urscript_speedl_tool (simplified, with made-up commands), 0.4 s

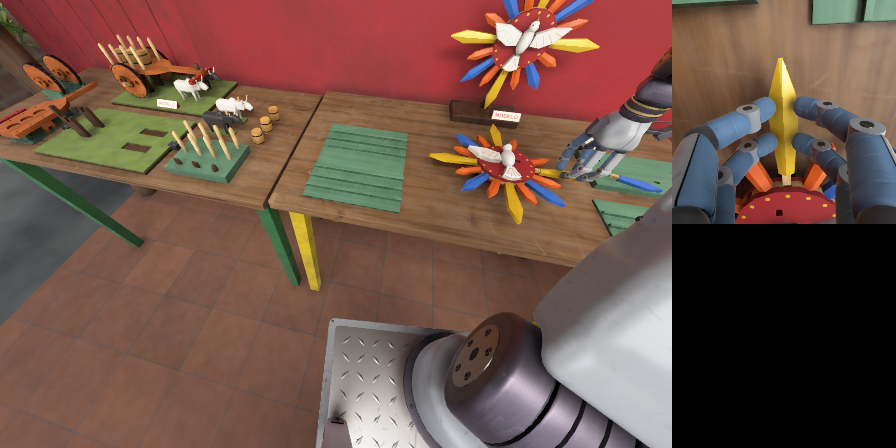R 608 399 439, 1 100 0, -25 1 -97, 14, tips 18 -14 145, 18 16 145, -18 14 145, -18 -14 146. Base. Camera 1299, 0 83 56, 100 0 0

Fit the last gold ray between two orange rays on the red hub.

speedl(in_tool([-0.023, 0.000, 0.000, 0.00, 0.00, 0.00]), a=5)
rq_move(255)
set_thumb([0.000, 0.006, -0.006])
set_index([0.000, -0.011, -0.009])
set_middle([0.000, -0.009, -0.009])
set_ring([0.000, 0.009, -0.009])
set_base([0.000, 0.000, -0.002])
